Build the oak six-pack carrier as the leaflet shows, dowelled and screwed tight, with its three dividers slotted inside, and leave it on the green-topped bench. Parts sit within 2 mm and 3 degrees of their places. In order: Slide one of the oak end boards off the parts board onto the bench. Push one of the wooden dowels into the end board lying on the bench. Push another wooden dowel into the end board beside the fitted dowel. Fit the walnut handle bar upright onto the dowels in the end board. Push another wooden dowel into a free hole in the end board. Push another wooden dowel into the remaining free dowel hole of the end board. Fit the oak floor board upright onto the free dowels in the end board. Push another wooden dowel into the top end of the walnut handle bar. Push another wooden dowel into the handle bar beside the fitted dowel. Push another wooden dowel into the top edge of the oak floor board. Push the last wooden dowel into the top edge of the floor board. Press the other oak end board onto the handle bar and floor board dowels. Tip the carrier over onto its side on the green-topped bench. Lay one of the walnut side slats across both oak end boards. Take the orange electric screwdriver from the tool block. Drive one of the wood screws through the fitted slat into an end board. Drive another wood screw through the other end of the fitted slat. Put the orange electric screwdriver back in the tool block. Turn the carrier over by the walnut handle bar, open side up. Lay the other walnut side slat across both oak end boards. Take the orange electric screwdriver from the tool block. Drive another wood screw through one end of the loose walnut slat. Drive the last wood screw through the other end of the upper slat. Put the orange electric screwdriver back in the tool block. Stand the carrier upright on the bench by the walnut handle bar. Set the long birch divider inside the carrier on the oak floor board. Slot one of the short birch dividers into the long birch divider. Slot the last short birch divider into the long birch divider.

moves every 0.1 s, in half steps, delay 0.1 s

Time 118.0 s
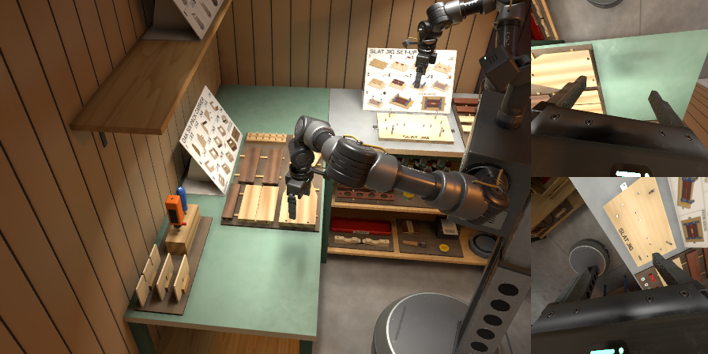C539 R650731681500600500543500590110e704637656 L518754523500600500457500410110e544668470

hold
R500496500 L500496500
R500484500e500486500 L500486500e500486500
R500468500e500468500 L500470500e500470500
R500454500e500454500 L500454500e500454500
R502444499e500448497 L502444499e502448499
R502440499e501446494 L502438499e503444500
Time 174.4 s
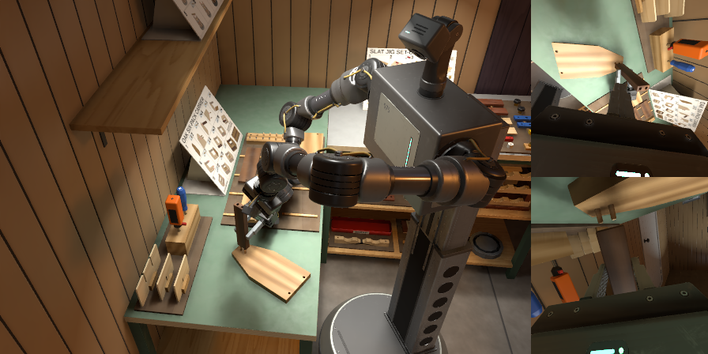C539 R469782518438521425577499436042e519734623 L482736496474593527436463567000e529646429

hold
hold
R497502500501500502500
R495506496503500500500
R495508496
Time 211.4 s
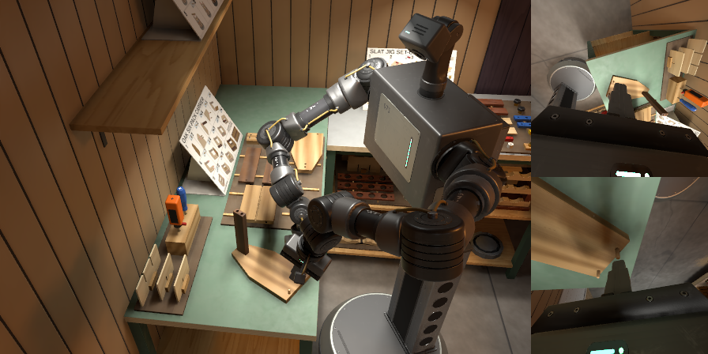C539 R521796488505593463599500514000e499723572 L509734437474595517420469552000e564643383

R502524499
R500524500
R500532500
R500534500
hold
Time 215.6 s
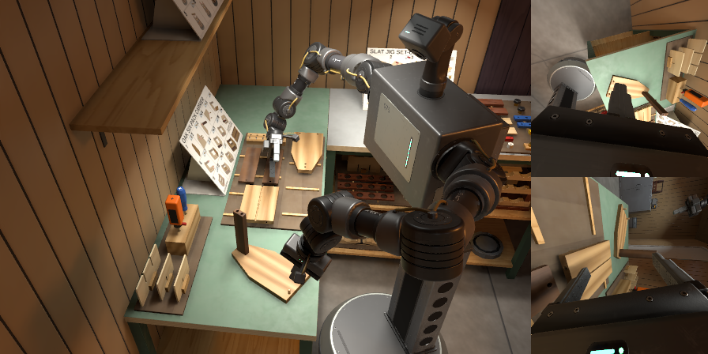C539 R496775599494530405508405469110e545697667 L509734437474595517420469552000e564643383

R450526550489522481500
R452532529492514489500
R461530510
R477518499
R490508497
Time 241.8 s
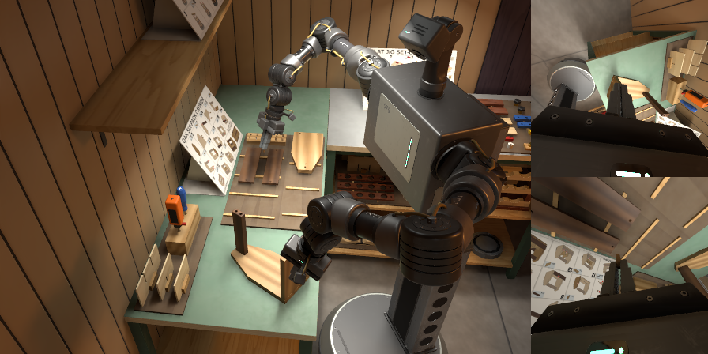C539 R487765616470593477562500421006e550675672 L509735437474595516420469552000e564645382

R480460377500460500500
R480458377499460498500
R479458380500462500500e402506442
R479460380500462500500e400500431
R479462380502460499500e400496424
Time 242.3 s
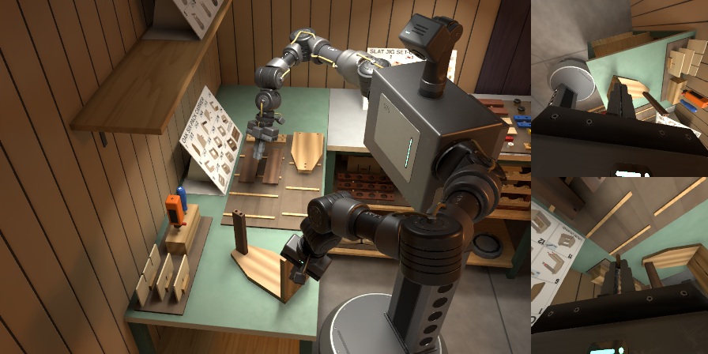C539 R482755586479593468584500445006e529679662 L509735437474595516420469552000e564645382

R478464379500460500500e404498416
R474468379500458500500e405492408
R469472380500458500500
R467478381500458500500
R467482384500458500500
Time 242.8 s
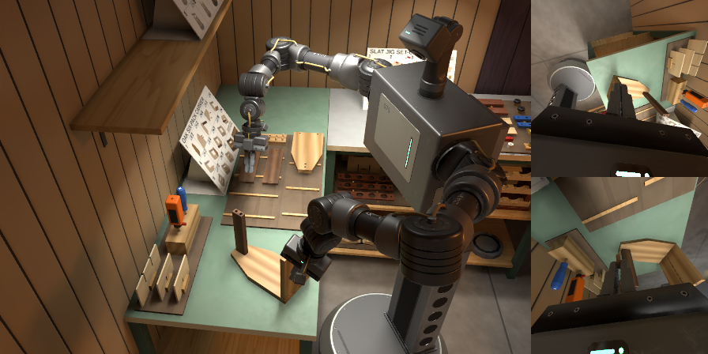C539 R475747554493593463598500480006e502677636 L509735437474595516420469552000e564645382

R467488387500458500500
R466492389498458501500
R472500395498464501500
R482510405498474501500
R494516429501486502500
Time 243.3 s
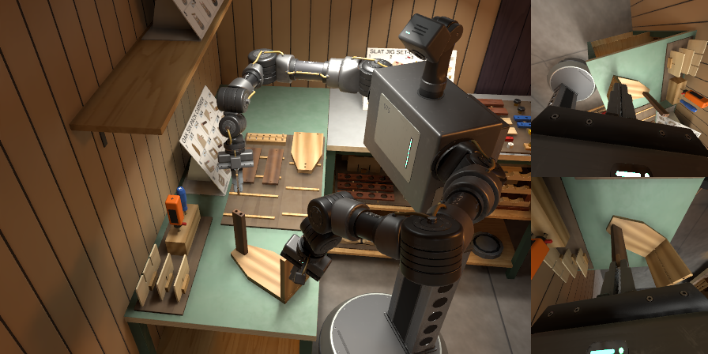C539 R468746528505593462599499512006e489676610 L509735436474595516420469552000e564645382

R500518451
R503512476
hold
hold
hold
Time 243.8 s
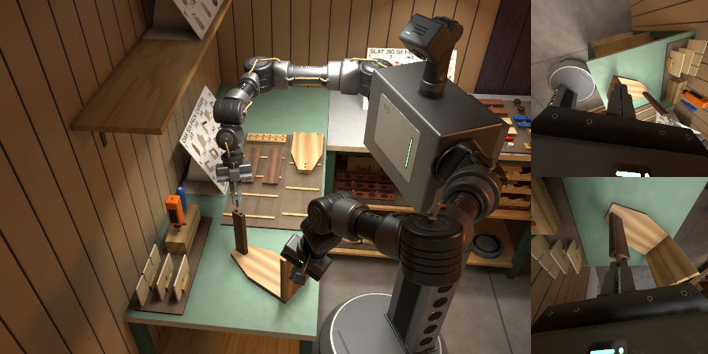C539 R468749522505593463599500514006e487678603 L509735437474595516420469552000e564645382

hold
hold
hold
hold
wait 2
R499500496
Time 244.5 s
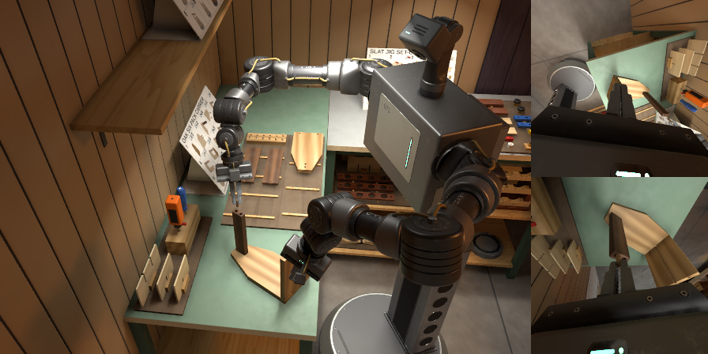C539 R468749522505593463599500514006e487678603 L509735437474595516420469552000e564645382

R499502488
R498504484
R498504487
R499504491
hold
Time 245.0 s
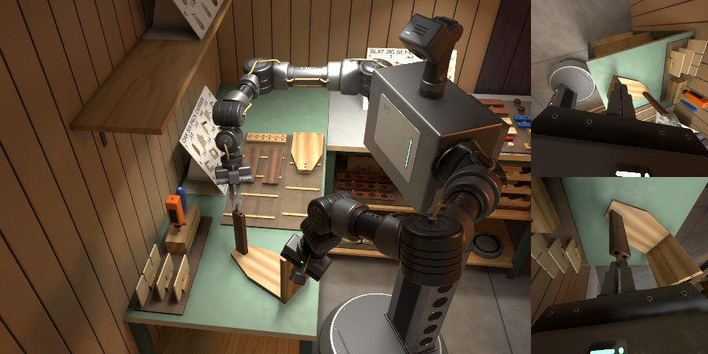C539 R467749519505593463599500514006e487678601 L509735436474595516420469552000e564645382

R500504500
R500506500
R500508500499500498500
R500506500
R500504500
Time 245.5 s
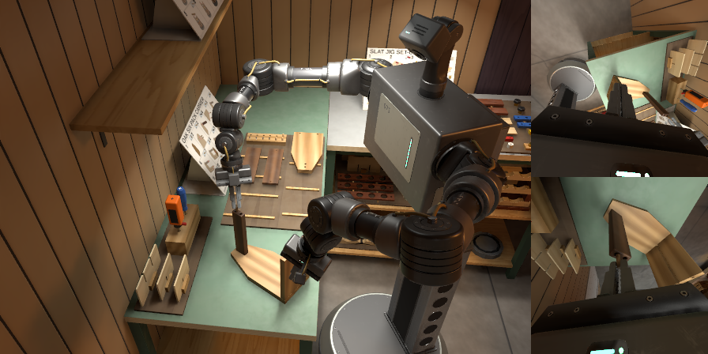C539 R467751519506593463599500514006e487679600 L509735437474595516420469552000e564645382

R500506500
hold
hold
hold
R500508500
R500510500
hold
hold
hold
R500508500
R500506500
R500504500
R500502500
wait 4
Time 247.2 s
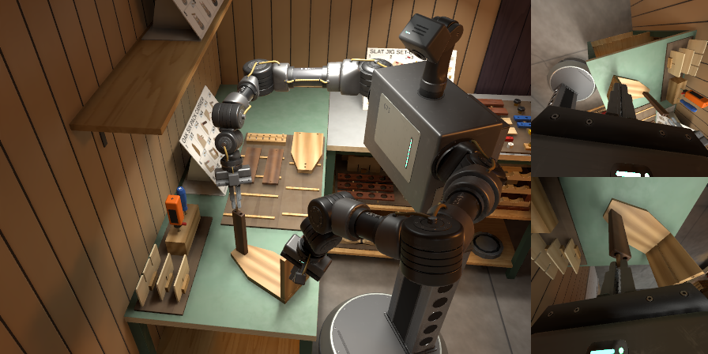C539 R467751519506593463599499514006e487679601 L509735437474595516420469552000e564645382

hold
R498504501
R501504502
R502504499
hold
R499504498
hold
R497502500
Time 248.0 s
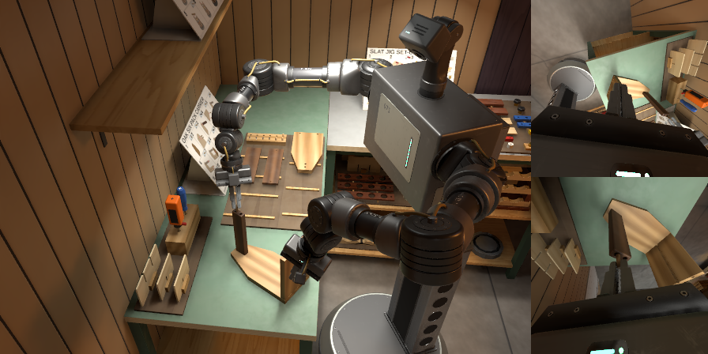C539 R467751519506593463599499514006e487679600 L509734437474595516420469552000e564645382

hold
R498504501
R498504504
hold
R501502504
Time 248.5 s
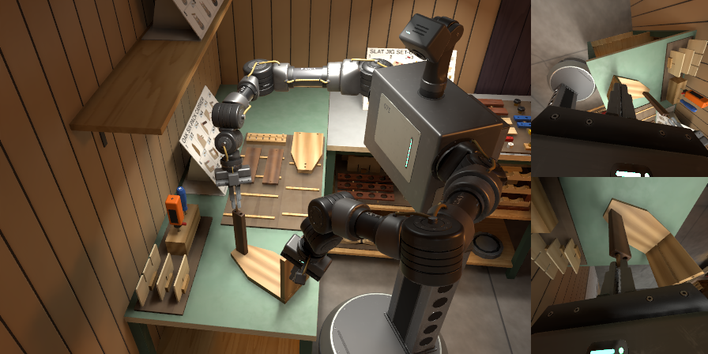C539 R467751519506592462599499514006e487679601 L509735436474595516420469552000e564645382

R502504503
hold
R504504502
R504504499
R506504498
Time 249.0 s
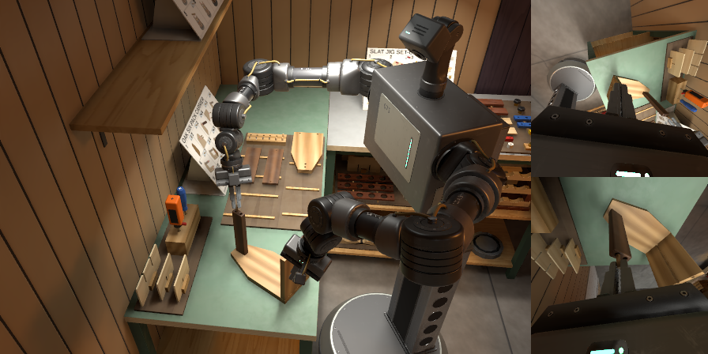C539 R467751519505592462599500514006e487679601 L509735436474595516420469552000e564645382

hold
R505502497
R505504494
hold
R501502494
R498502497
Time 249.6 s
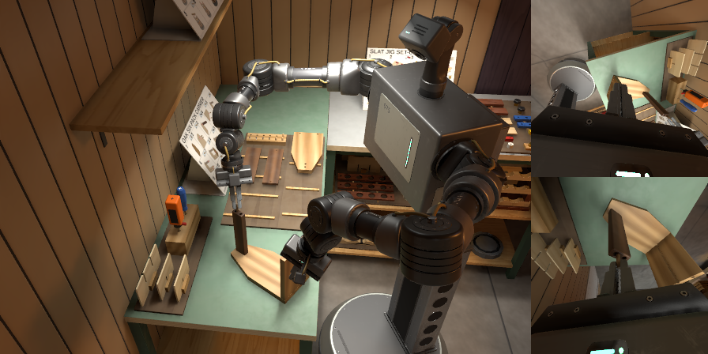C539 R468751519505593463599500514006e487679600 L509734437474595516420469552000e564645382

R494504499
R493504500
R492502503
R491502504
R493502507
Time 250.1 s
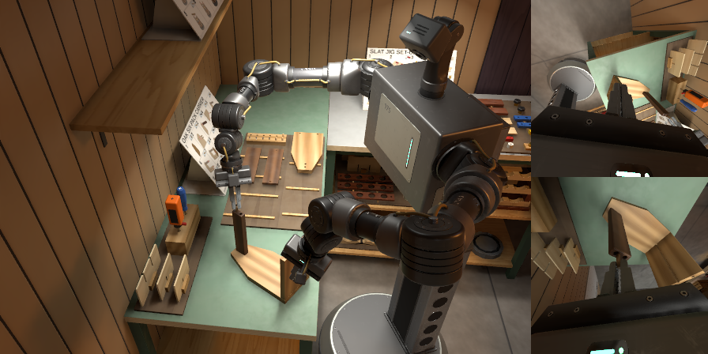C539 R467751519506592462599499514006e487679600 L509734436474595516420469552000e564645382

R496504508
hold
R502500499
R502502499
hold
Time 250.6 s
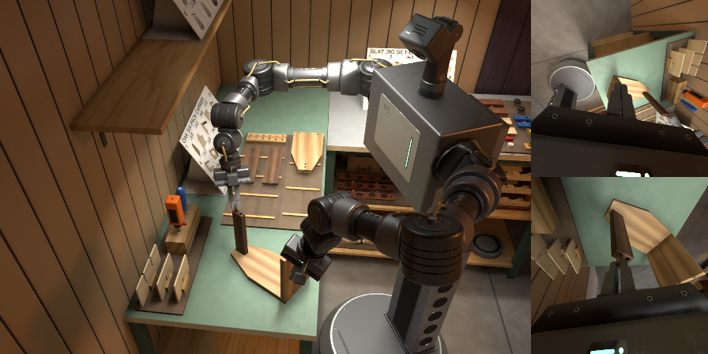C539 R466751519506593463599499514006e487679600 L509735437474595516420469552000e564645382

R500504500
hold
R500504500
R500506500
hold
R500506500
hold
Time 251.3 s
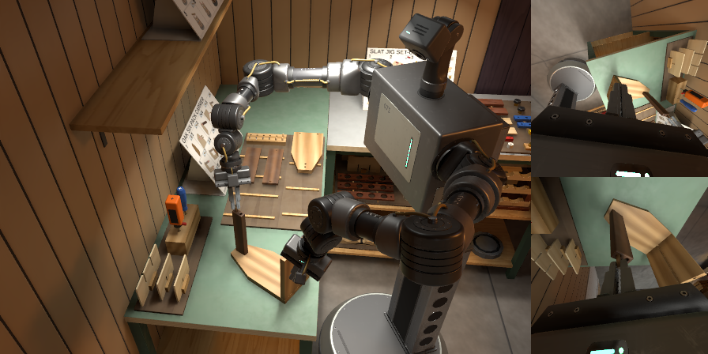C539 R467752519505593462599500514006e487680600 L509735437474595516420469552000e564645382

hold
R500504500
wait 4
R502504499
R500502497
R499504498
R497504500
hold
R498502501
hold
R498504504
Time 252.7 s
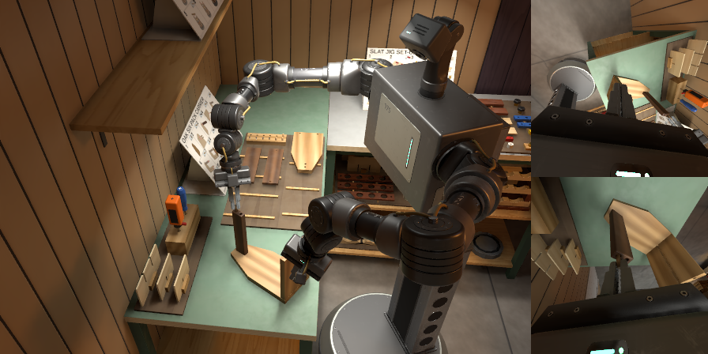C539 R467752519506593463599499514006e487680600 L509734437474595516420469552000e564645382

hold
R502504503
hold
hold
hold
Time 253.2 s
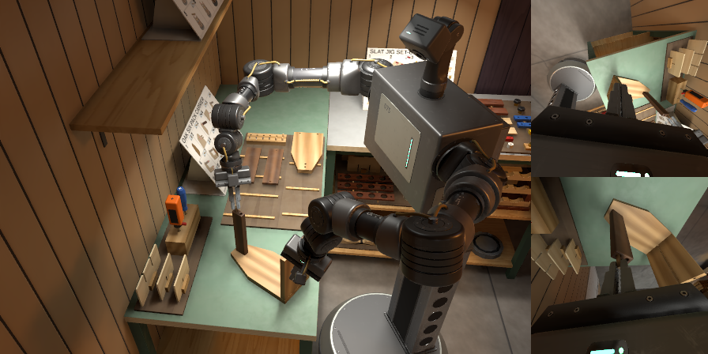C539 R467752519505592462599500514006e487680601 L509735436474595516420469551000e564645382

R504504499
hold
R503504498
R502504496
hold
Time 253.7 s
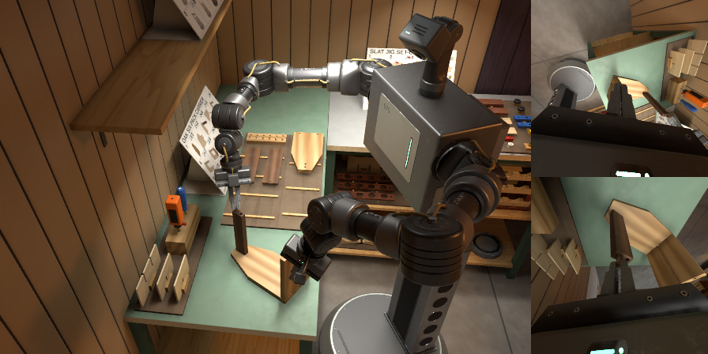C539 R467752519505592462599500514006e487680601 L509735437474595516420469552000e564645382

R501504494
R501502494
R498502494
hold
R498504497
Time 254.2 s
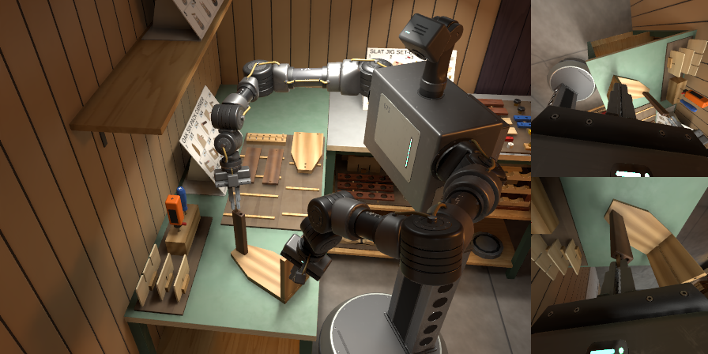C539 R467752519506593463599500514006e487680600 L509735437474595516420469552000e564645382

hold
R497502500
R496502501
R495504503
R496504505
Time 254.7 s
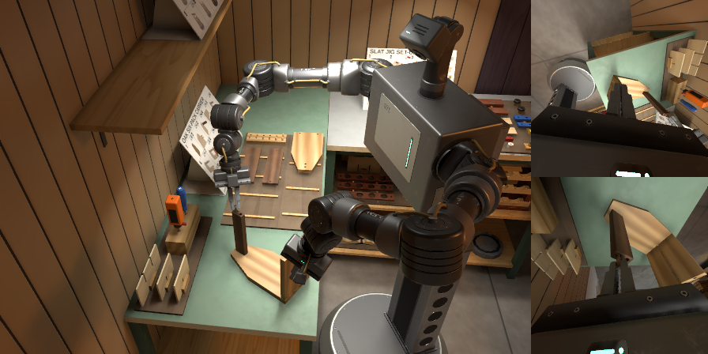C539 R466752519506593463599499514006e487680600 L509734437474595516420469552000e564645382

R497504507
R497502507501500502500
R497504510
R500504510
R501504512
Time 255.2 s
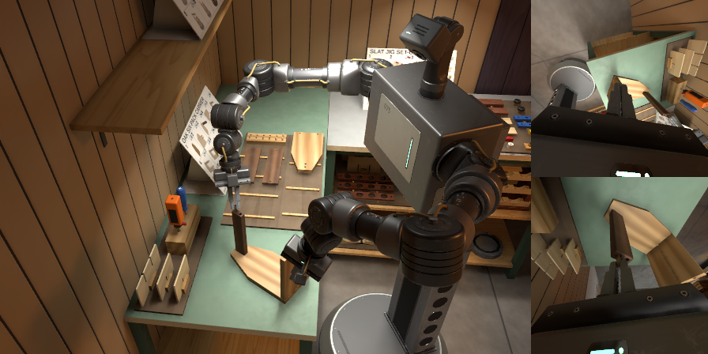C539 R466752519506592462599500514006e487680601 L509735436474595516420469551000e564645382

R501504504
R498506501
hold
hold
R500504500
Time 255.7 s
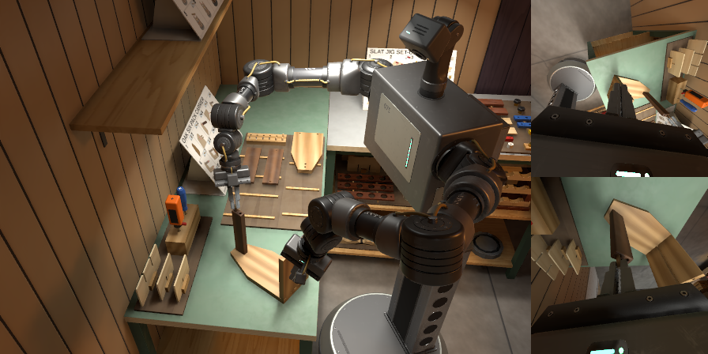C539 R466752520506592462599500514006e487680601 L509734437474595516420469552000e564645382

R495504496
hold
R497504500
hold
R500504500
